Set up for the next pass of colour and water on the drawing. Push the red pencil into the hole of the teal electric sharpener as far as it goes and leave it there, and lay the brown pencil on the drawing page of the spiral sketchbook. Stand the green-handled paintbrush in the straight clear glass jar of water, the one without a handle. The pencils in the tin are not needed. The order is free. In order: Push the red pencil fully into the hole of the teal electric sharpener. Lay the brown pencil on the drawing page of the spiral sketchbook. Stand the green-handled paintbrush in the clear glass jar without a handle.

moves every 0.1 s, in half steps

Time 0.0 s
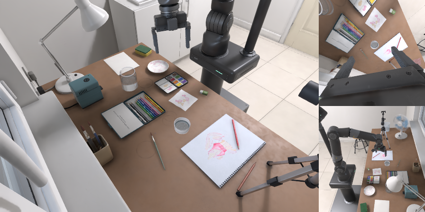C549 R511611417508598483599495516110e570524500

R500500500500500500460
R503502495500500500460
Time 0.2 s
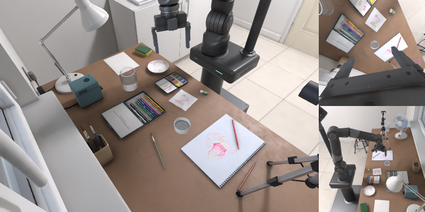C549 R511611417508598483599495516110e570524500

R510508485497502501460
R523518469493504501500
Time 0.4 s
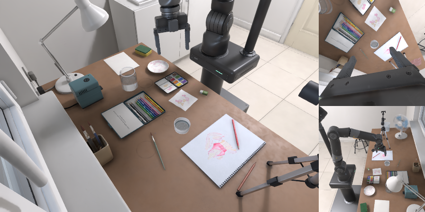C549 R513612415508598482599495515096e570524500

R538530455490504501460
R553546440486506501460
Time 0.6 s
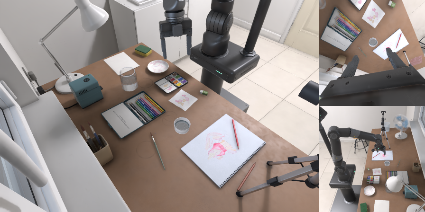C549 R517615410507597478599496514078e570524499

R567558427483508502460
R579570422478510502460
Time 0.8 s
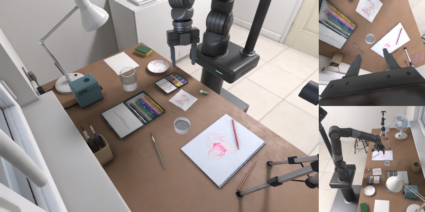C549 R524621402505596472599498511060e570524497

R584576425478510502462
R585580432478512502500
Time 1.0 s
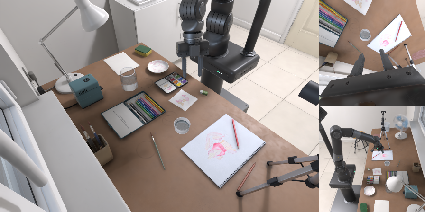C549 R532629395503593464600499508042e569524494

R587582436478510502500
R590584442477510501500
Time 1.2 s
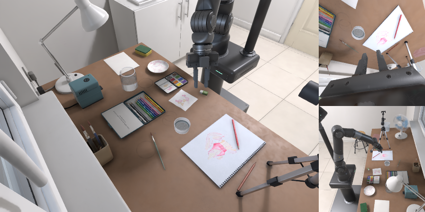C549 R540638388501591458600500504026e569525490

R592586448477510501500
R592586452477510501500
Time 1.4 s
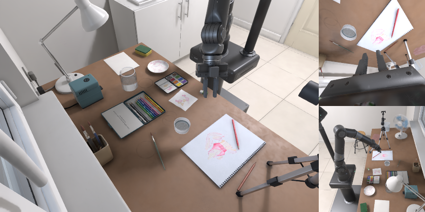C549 R550646383499587451600501501026e568527485

R592590456478510499500
R592590464478510499500
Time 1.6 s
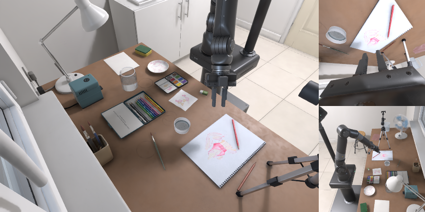C549 R559655378498583444600501497026e566529478

R590590472479510500500e465544408
R583580477479508500500e474548409
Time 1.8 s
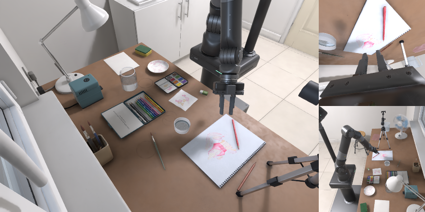C549 R568664375495579439600501494026e562533469

R572568484482506499500
R551550489487504500500
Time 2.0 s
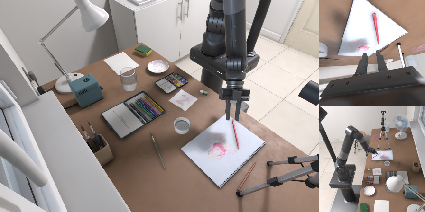C549 R574671374494575434600500492026e561538460

R532532495491502500500
R518518496
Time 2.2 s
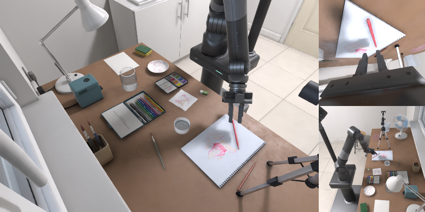C549 R577674373494573432600500491026e560541455

hold
R503502499
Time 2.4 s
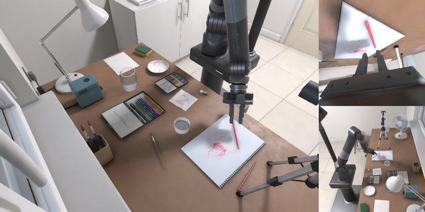C549 R578674373494573432600500491026e560542454

R500500500
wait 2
R505510496
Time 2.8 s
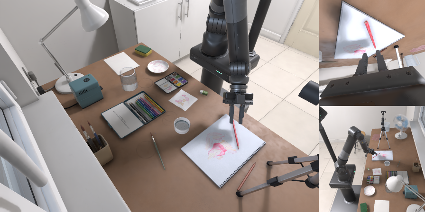C549 R578674373494573432600500491026e560542454

R507524490
R511542488
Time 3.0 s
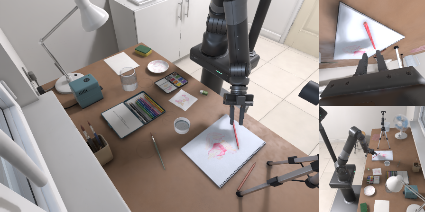C549 R579677372494573432600500491026e559544451

R511550488
R509546491
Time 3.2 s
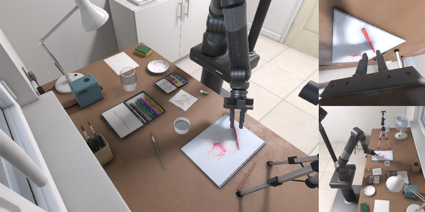C549 R580682371494573432600500491026e558548447

R503536495
R501522498
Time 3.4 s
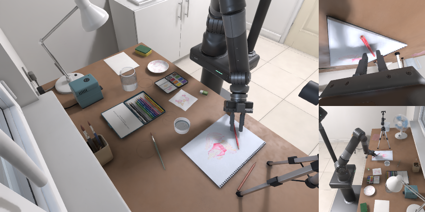C549 R580685370494573432600500491026e557551443

R500514500
hold
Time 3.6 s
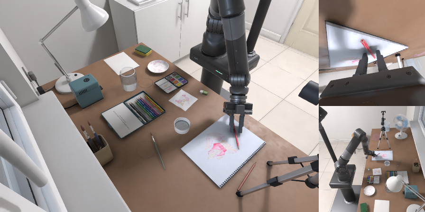C549 R580687370494573432600500491026e556553442

hold
R500502500500500500474
hold
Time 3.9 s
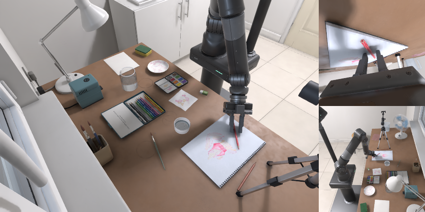C549 R580687370494573432600500491026e556553442

hold
R500500500
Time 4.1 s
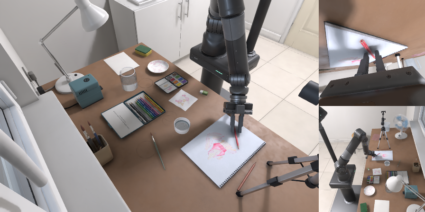C549 R580687370494573432600500491015e556553442

R497496501
R495490502502500501500
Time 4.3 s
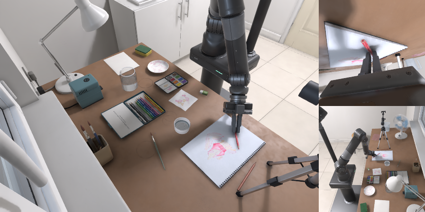C549 R580686370494573432600500491007e556552442

R483478507502496505500
R467468511505494512500
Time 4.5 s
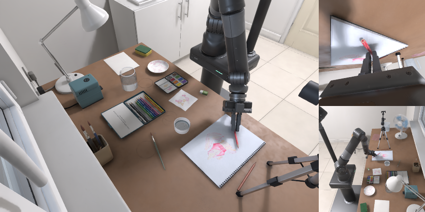C549 R578684371494573432600502493006e557551444

R438458521507490520500
R419452527511488526500
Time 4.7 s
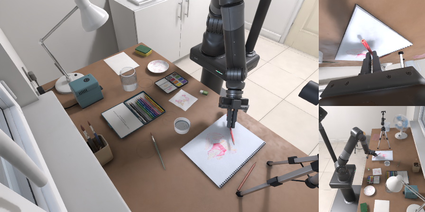C549 R571680373490575434599510497006e558546449

R396450537514484533500
R382452541516482538500e532450567
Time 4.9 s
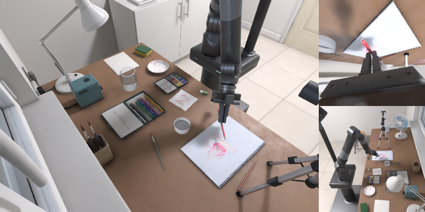C549 R561675377485577438598521503006e560541456

R371454544519480540500e532458563
R371454544519478540500e530466555
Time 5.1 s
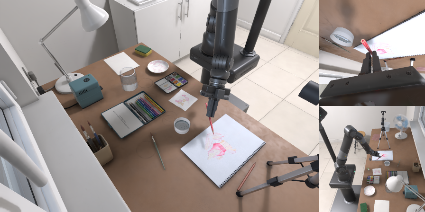C549 R548670382479578442593534512006e563536462

R370454543522478539500
R371456544523478537500
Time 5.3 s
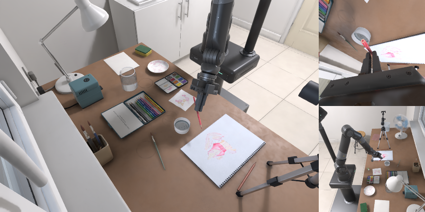C549 R535666387473580446587545523006e566533467

R371456544526478537500
R369456545526478537500
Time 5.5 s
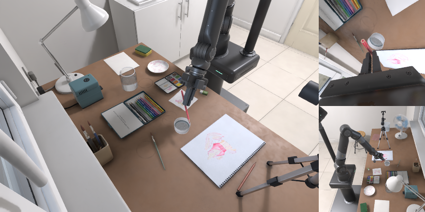C549 R522661391467581451578552533006e568532471

R369456545527478535500
R369458545528478533500
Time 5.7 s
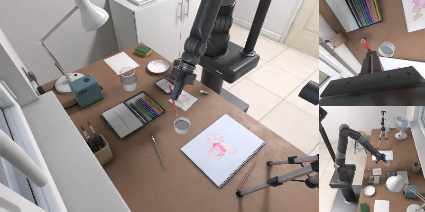C549 R509657396462581455569557544006e570531472

R369458545530478532500
R369458545530478532500
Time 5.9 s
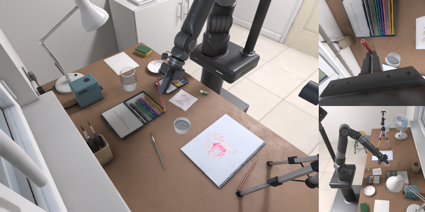C549 R496653401456581461559559556006e571531472

R371458546531478531500
R370460548534478530500
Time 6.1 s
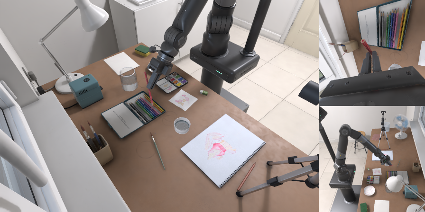C549 R483648406451580466548557566006e570531470

R371460546535478528500
R369460545535480528500
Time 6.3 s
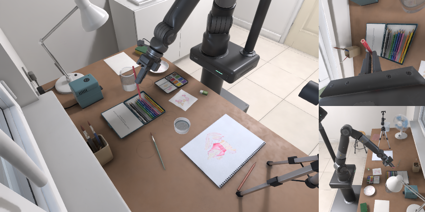C549 R470644411446579472537552577006e569533468

R368460547536480526500
R371460546537478524500
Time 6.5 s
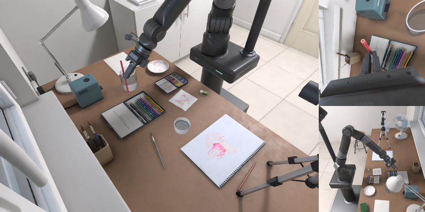C549 R457640416441578478527545585006e565534466

R370460548538480523500
R371460546539480521500
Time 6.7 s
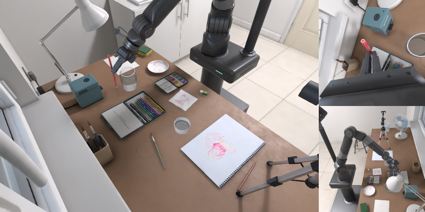C549 R444636421437576484518534592006e560536464

R371462546539480521500e439524483
R372464547540480519500
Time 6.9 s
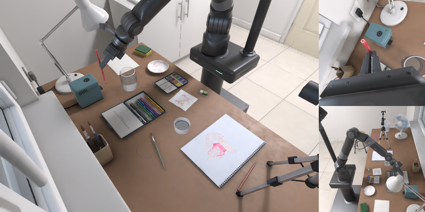C549 R431632426433573490509522597006e554538462

R382476541536484517500
R401488533532486513500
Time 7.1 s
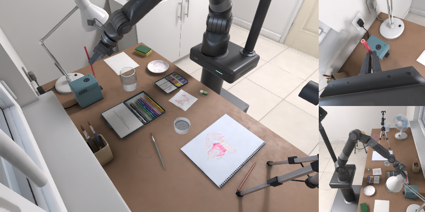C549 R420630430429571495503510599006e548541461

R424502523522490510500
R446508516515494506500
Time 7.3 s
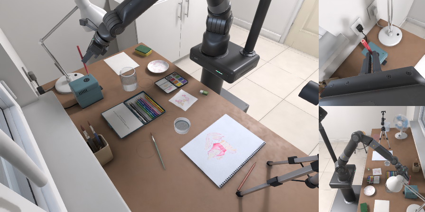C549 R413631432428569498500502600006e543545459

R468512508507498504500
R486510504
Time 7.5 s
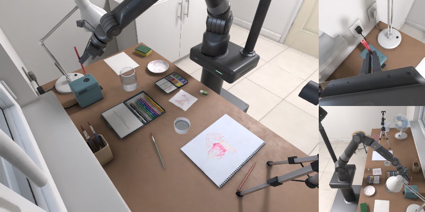C549 R410632433427568499499500600006e540547458

R497508501
hold
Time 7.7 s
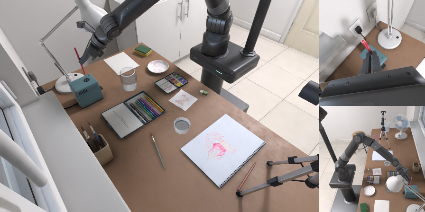C549 R410633433427568499499500600006e540547457

R500500500
R500500500
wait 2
R498504499
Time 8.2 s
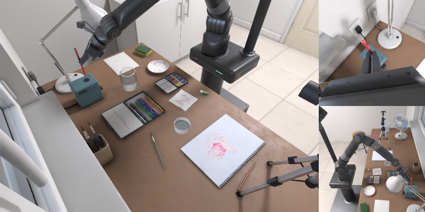C549 R410633433427568499499500600006e540547457

R496510498
R496518498
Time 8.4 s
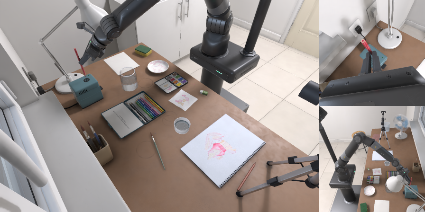C549 R410634433427568499499500600006e539548457

R497522496
R498526499
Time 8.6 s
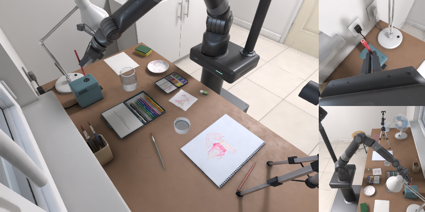C549 R409636433427568499499500600006e538549456

R498526499
R500526500
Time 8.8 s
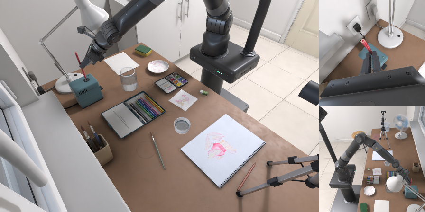C549 R409639433427568499499500600006e538550454

R502528501
R502528501
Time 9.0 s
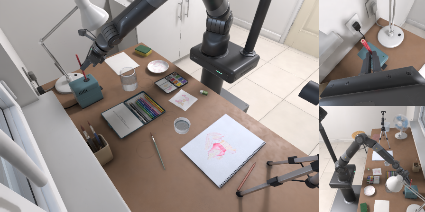C549 R409641433427568499499500600006e537551453

R500528500
R500522500
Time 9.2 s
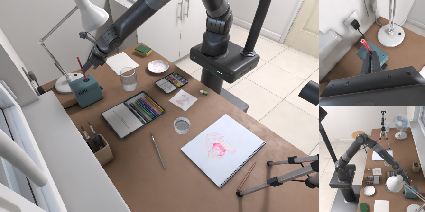C549 R409644433427568499499500600006e537553452

R500518500
R500512500
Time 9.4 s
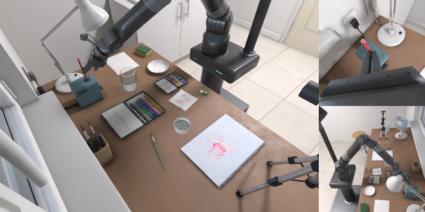C549 R409646433427568499499500600006e536554451

R500512500
hold
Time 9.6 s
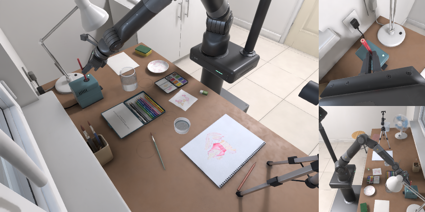C549 R409646433426568499499501600006e536554451

hold
R502506501502500496521
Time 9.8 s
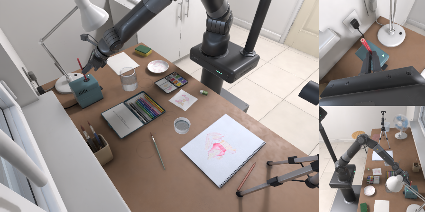C549 R409646433426567499499501600006e537554450

R502502501
hold
